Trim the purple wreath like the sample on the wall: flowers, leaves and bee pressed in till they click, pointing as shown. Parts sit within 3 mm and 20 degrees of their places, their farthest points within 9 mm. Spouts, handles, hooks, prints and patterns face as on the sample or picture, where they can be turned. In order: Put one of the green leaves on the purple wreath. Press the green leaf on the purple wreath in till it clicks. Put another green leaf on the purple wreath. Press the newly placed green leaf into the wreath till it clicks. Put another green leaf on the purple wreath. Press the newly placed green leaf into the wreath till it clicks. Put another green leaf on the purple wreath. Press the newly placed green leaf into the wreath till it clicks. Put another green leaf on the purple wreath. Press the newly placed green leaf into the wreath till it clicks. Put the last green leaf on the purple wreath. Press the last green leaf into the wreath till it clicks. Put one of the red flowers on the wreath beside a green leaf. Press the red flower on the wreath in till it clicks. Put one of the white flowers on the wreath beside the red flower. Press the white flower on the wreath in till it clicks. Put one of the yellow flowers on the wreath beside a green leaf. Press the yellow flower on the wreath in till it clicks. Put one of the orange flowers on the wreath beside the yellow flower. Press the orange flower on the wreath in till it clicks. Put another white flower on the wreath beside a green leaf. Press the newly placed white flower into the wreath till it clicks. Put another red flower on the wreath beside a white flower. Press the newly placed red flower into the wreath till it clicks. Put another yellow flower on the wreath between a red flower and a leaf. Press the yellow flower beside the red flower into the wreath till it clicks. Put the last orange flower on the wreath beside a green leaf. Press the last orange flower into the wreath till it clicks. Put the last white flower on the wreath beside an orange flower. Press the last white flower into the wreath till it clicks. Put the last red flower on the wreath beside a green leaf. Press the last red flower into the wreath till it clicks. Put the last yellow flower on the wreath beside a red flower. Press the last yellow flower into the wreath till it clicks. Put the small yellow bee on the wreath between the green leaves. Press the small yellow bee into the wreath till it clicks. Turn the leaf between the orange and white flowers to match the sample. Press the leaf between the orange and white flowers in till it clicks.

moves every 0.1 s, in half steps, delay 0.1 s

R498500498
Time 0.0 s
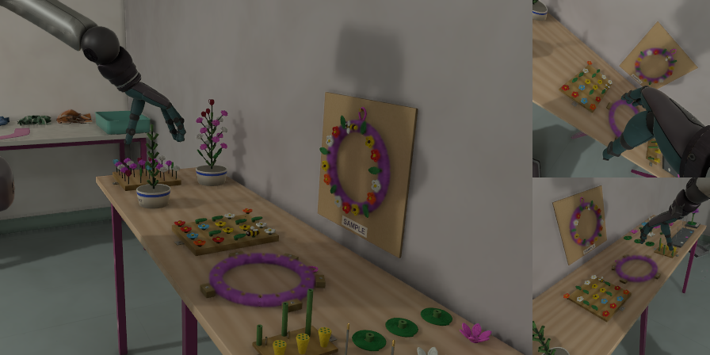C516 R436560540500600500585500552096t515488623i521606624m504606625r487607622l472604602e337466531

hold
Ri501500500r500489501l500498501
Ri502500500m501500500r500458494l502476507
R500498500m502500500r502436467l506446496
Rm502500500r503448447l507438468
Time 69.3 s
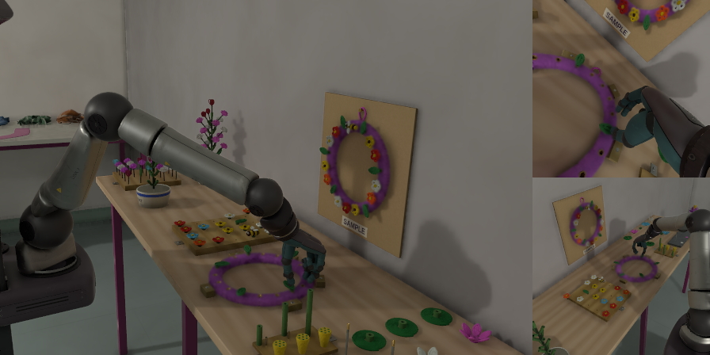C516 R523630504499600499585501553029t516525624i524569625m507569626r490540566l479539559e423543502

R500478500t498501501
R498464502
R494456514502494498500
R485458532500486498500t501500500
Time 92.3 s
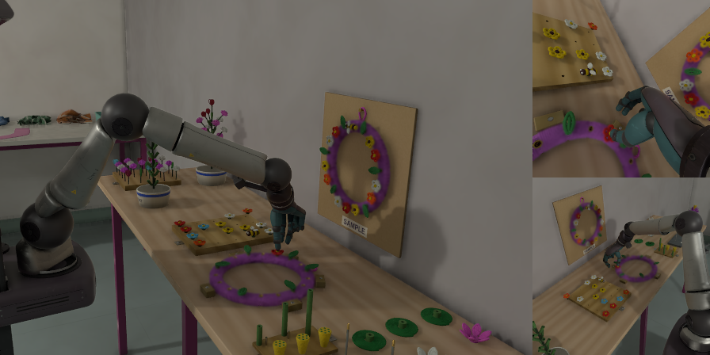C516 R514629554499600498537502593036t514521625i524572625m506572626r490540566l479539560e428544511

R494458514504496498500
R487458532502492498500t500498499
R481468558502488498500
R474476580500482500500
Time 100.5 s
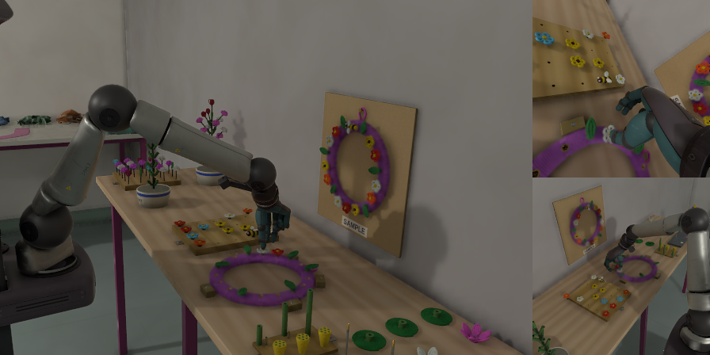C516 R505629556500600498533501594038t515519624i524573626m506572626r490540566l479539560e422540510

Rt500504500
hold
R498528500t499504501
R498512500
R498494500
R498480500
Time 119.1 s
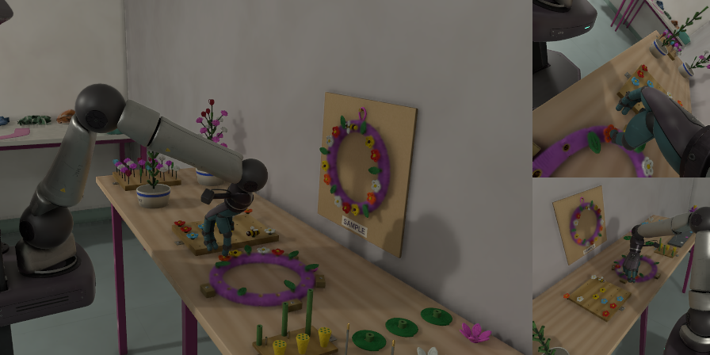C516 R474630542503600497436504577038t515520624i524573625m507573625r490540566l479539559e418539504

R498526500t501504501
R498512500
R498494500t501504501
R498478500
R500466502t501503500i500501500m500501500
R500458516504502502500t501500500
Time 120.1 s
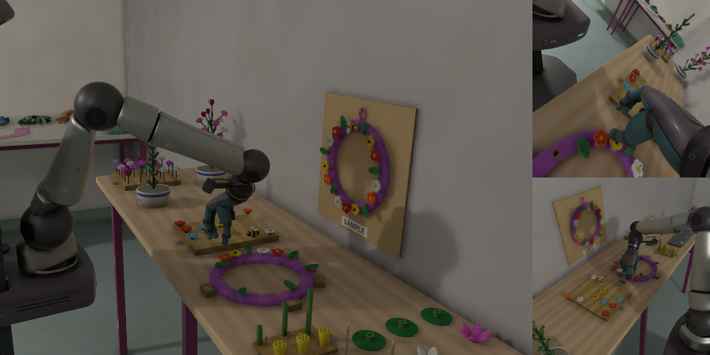C516 R474624545500600499437500578037t515522625i524574625m507574625r490540566l479539559e417538505

R503488632500524500500
R505492642500526500500
R505496648500526500500
R505498648502526500500
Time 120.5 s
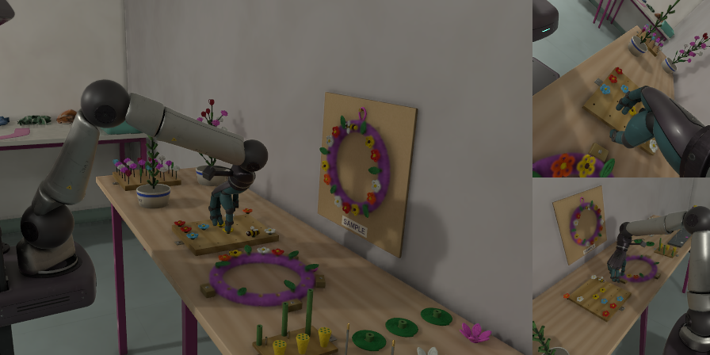C516 R475621562500600500446500584039t515520625i524574625m507574625r490540566l479539559e418537511

R503500648502526498500
R503502648502526498500
R503504646500526498500
R503508638500524500500
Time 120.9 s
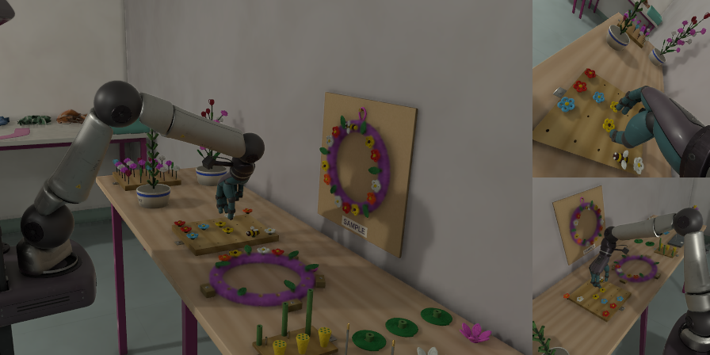C516 R477621588500600500460500592039t515520625i524574625m507574625r490540566l479539559e423538519

R504510624502522500500
R504512600502518498500
R503512576502514498500
R501508546
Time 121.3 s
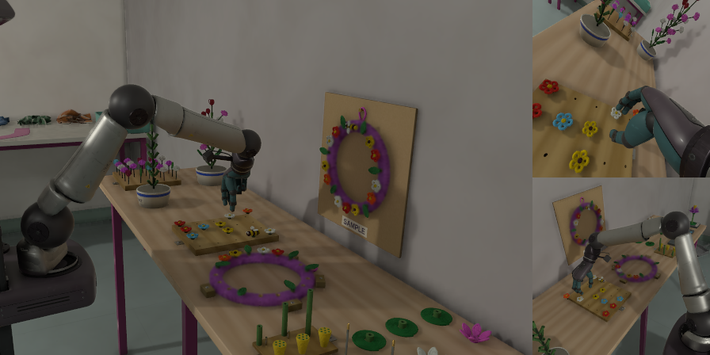C516 R477622609499600500472500596039t515520625i524574625m507574625r490540566l479539559e427541528

hold
R500502506
hold
hold
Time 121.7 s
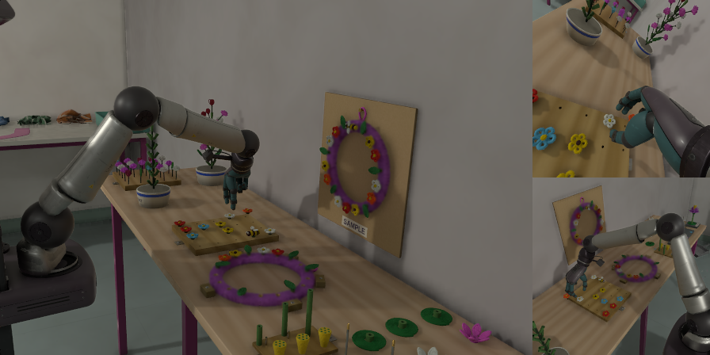C516 R478624615500600500475500597039t515520625i524574625m507574625r490540566l479539559e428542531

hold
R496518504
R492536508
R492552508
R494552504t500507500i500495500m500495500
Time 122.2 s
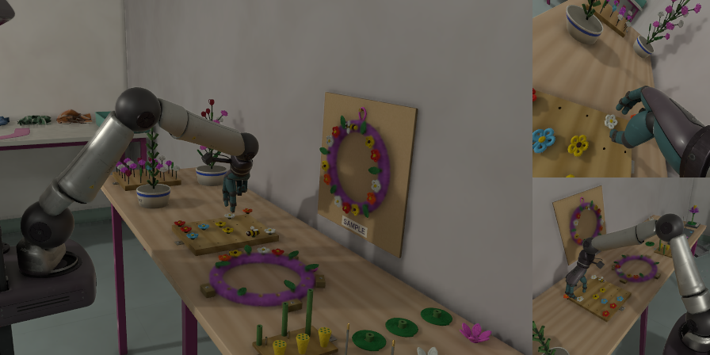C516 R477627616500600500475500597039t515520625i524574625m507574625r490540566l479539559e429543532

R496540502
R496524500i500495500m500495500
Rt500506500i500494500m500495500
Rt500501499i500495500m500495500
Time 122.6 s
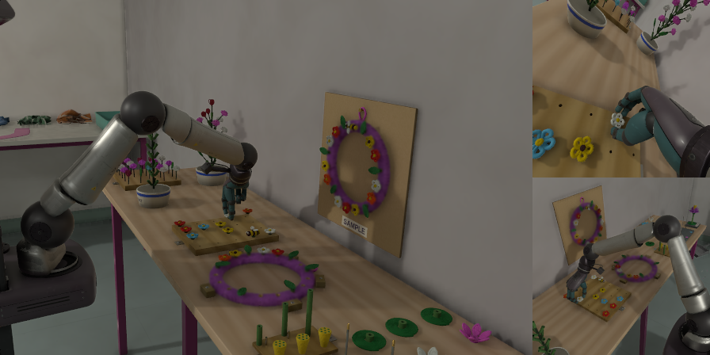C516 R477633616500600500475500597029t515525625i524569625m507569625r490540566l479539559e431545532

Ri500497500m500495500
Rt501507498m500499499
Rt501514497i499496498m499498498r500500498l500500498
Rt502520496i499493498m499495498r500500497
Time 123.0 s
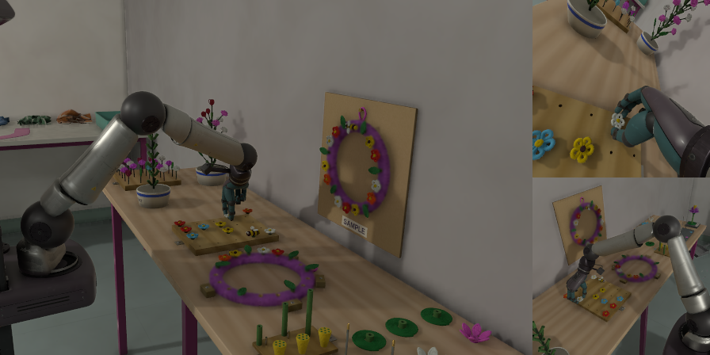C516 R476633616500600500475500597026t515524624i524566626m507566625r490540566l479539559e432545532

R500492498i499492498m499494498l501500497
R498480500m500493498r500500497
R498466500t502517495i498491497r500500497l501501498
R498454498500502500500l500500498
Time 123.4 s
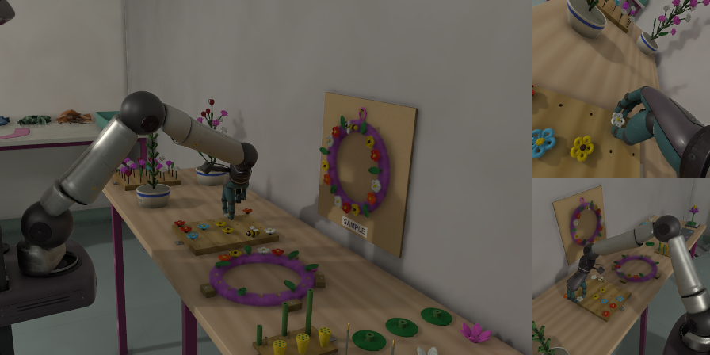C516 R477632616500600500475500597024t515527625i524567626m506566625r490540562l479539556e431545532

R498446484500508500500r500500497l500500498
R499444466500516500500
R499450438500528500500r500501497l500501498
R498456418500538500500
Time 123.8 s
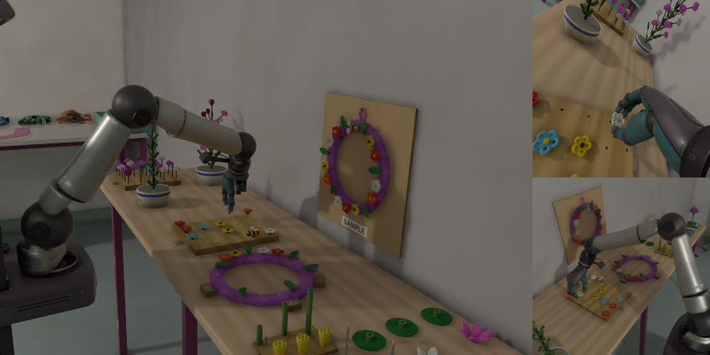C516 R477625615500600500478500598024t515528624i524567625m506566625r490540560l479539554e427541531

R498468394500548500500
R496478380500554500500r499501498l500501498
R497488368500558500500
R497494366500560500500
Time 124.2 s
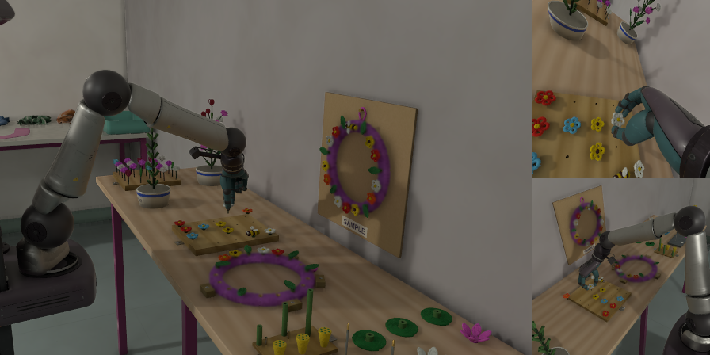C516 R476619598500600500505500600024t515528624i524567625m506566625r490542557l479541552e414533524

R497498364500562500500
R497498364500562500500r500501499l500501500
R497498364500562500500
R497498364500562500500
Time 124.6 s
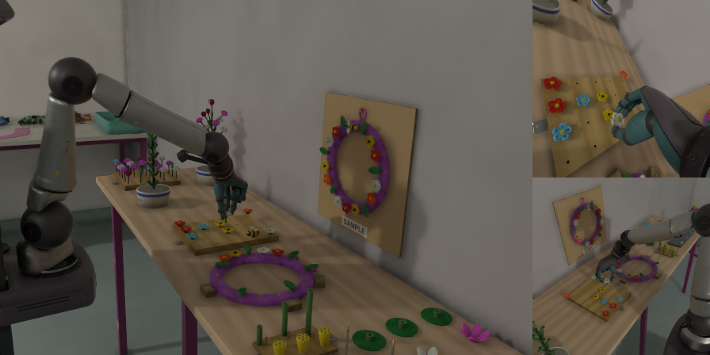C516 R476619577500600500538500593024t515528624i524567625m506566625r490542556l478542551e398527521

R497500364500562500500
R497500364498562500500
R497500364498562500500
R497502364498562500500
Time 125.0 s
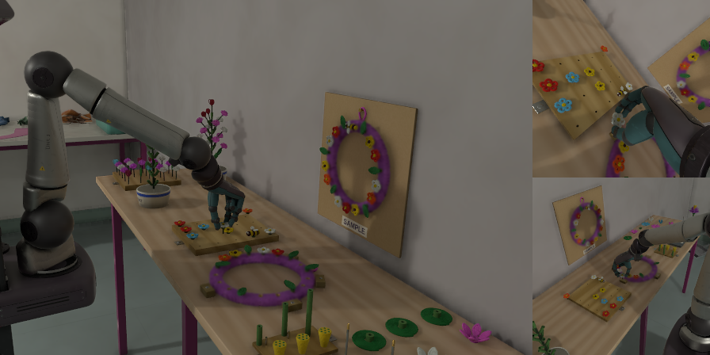C516 R476619558500600501563499578024t515528624i524567625m506566625r490543556l478542551e385524523

R497506364500562500500
R497510366500560500500
R496512376500556500500t501516495
R496516388500552500500
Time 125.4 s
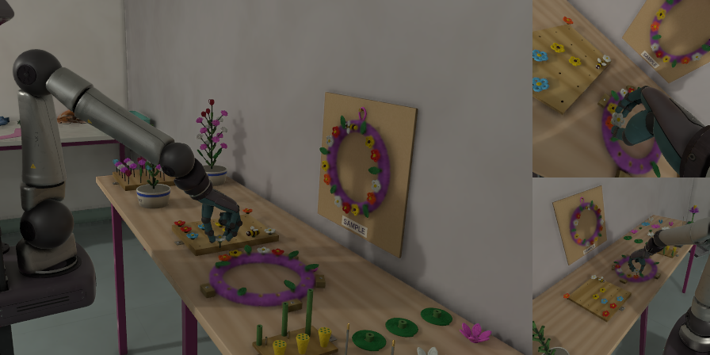C516 R476619537500600500585500552024t515528624i524567625m506566625r490543556l478542551e378524526

R496520408498542500500
R497522428498532500500
R499516454498520500500
hold
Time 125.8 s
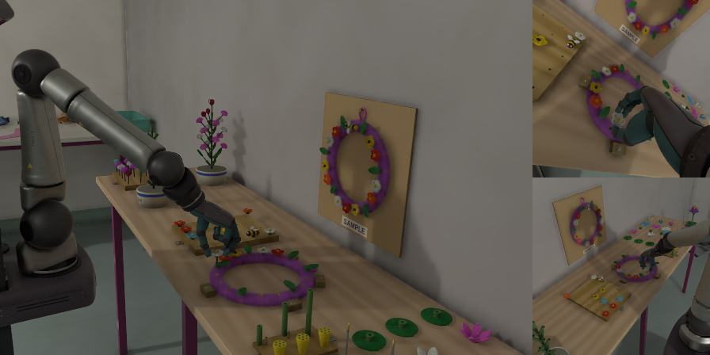C516 R475622521500600500595500530024t514527624i524567625m506566625r490543556l478542551e377524526

hold
hold
hold
R498512500
R498522500
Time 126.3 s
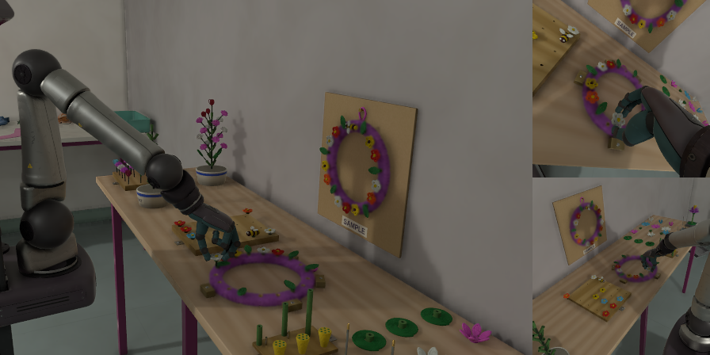C516 R475624518500600500597500525024t514527624i524567625m506566625r490543556l478542551e377524526

R498528500
R500528500
R500524500
R500520500
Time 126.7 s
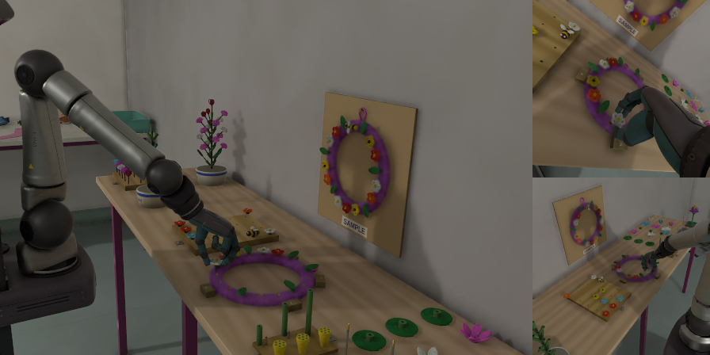C516 R475627518500600500597500525024t514527624i524567625m506566625r490543556l478542551e379524524

R498514498
R498508498
hold
R500500500
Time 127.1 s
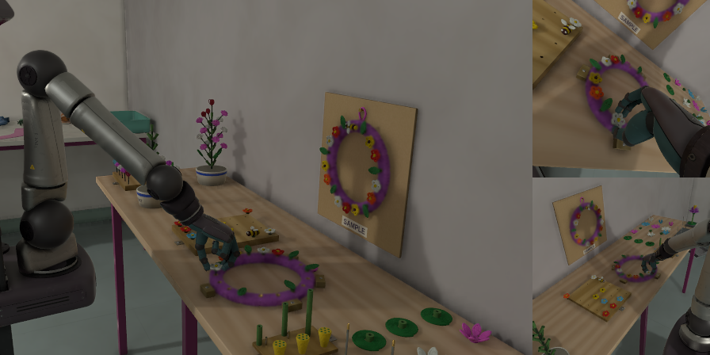C516 R475630518500600500597500525024t514527624i524567625m506566625r490543556l478542551e381524523

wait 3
R500504500
R500510500t501512498i499493499m500494498
R500514500t500504499i500498499m500498499
R498512498t500499500i500501500m500501500
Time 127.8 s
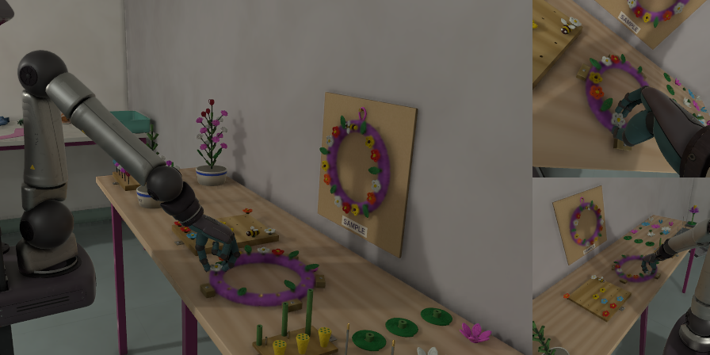C516 R475631518500600500597500525024t514527624i524567625m506566625r490543556l478542551e382524523

Rt500497500i500504500m500504500
Rt500496500i500505500m500505500
R500496500
R500490500t500497500i500501500m500503500r500498502l500499501
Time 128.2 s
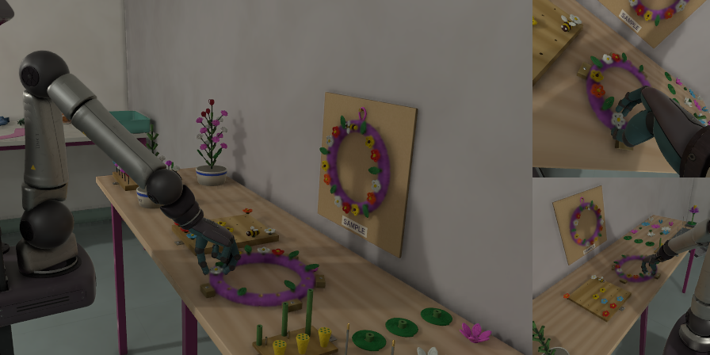C516 R475632518500600500597500525031t514524625i524570625m506569625r490543556l478542551e383524522

R500480500t501498500r500498506l501498505
R502472500t501499500i500500501r500499505l500499503
R518474504i500501500r500500503l501498505
R536482509r500500502l501499504
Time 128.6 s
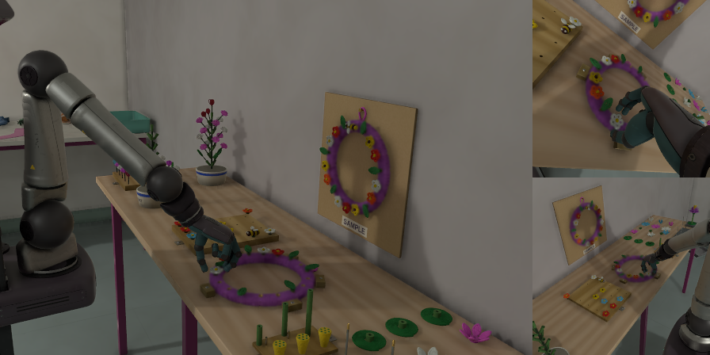C516 R475630518500600500597500525036t515521625i524572625m506572625r490541560l478540554e381524523

R540496511r500500502l501499504
R534504509r500500502l500500502
R520514504r500500502l500500502
R510520500r500500502
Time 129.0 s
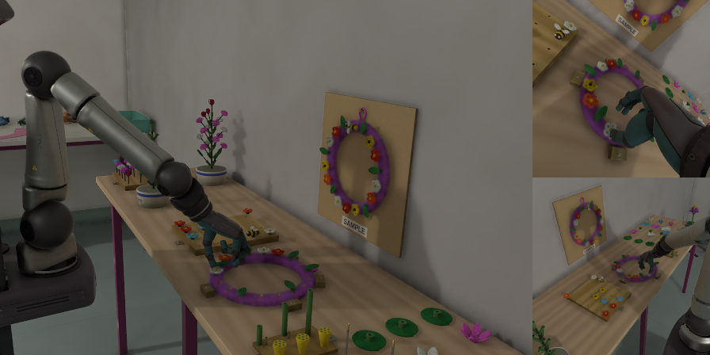C516 R480628519500600500597500525036t515521624i524573625m506572625r490541563l479539558e384524522

R502528500r500500502
R500532500r500500502
R498534500
Rt499502500
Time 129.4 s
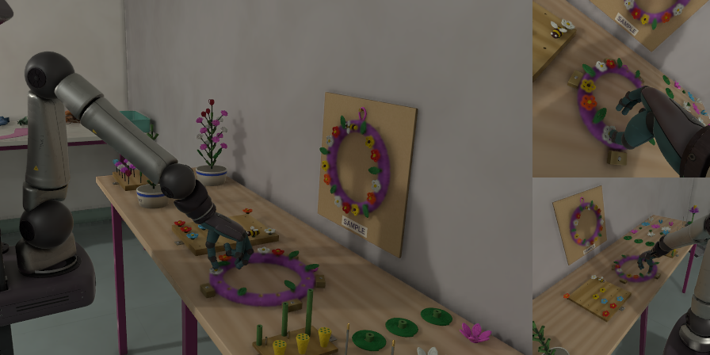C516 R482629519500600499597500525038t516520624i524573625m506572625r490541565l478539560e387525521

hold
Rt498502501
hold
hold
